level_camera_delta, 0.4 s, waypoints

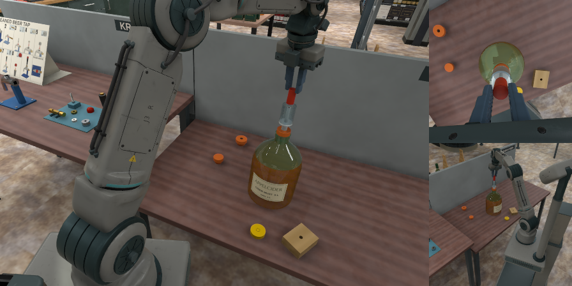R 229 304 671, 9 99 10, 71 0 -70, 21. Camera 741, 2 60 80, 100 -3 0

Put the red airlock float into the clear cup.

R500528500500500500498
